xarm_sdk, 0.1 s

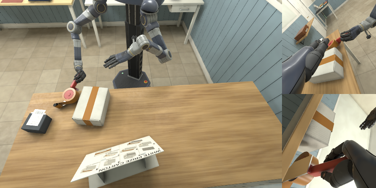R 625 -158 882, 98 15 9, -17 95 27, 17, tips 16 26 124, 22 55 125, 4 59 126, -12 50 120, -27 55 110. L 470 160 1052, 14 -17 -97, -60 77 -22, 27, tips 55 -104 74, 27 -143 97, 5 -150 106, -18 -145 98, -40 -124 84. Base. Camera 1036 551 1745, -51 -19 -84, -41 91 3
right.set_servo_cartesian([625.0, -158.4, 881.9, 71.1, 73.7, 80.5])
right.set_gripper_position(149)
right.move_thumb(15.8, 25.5, 124.2)
right.move_index(22.0, 55.5, 124.7)
right.move_middle(4.3, 59.3, 125.5)
right.move_ring(-11.9, 49.8, 120.4)
right.move_little(-27.4, 55.1, 109.6)
left.set_servo_cartesian([470.5, 160.2, 1051.5, -167.2, 0.1, -142.1])
left.set_gripper_position(243)
left.move_thumb(55.3, -104.1, 74.1)
left.move_index(26.8, -143.0, 96.8)
left.move_middle(4.6, -149.9, 106.5)
left.move_ring(-17.8, -144.7, 97.7)
left.move_little(-40.4, -124.2, 83.9)
base.move(0.0, 0.0, 0.0)

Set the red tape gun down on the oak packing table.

right.set_servo_cartesian([634.1, -164.1, 863.8, 52.9, 79.8, 63.5])
right.set_gripper_position(18)
right.move_thumb(22.5, 62.8, 109.0)
right.move_index(19.1, 31.6, 112.0)
right.move_middle(4.5, 51.3, 122.1)
right.move_ring(-11.9, 48.7, 120.0)
right.move_little(-27.5, 55.0, 109.6)
left.set_servo_cartesian([470.7, 160.0, 1051.1, -167.2, 0.1, -142.1])
left.move_thumb(55.4, -104.1, 74.0)
left.move_index(26.9, -142.5, 97.6)
left.move_middle(4.6, -153.2, 102.2)
left.move_ring(-17.8, -144.3, 97.7)
left.move_little(-40.4, -124.4, 83.9)
base.move(0.0, -0.1, 0.0)
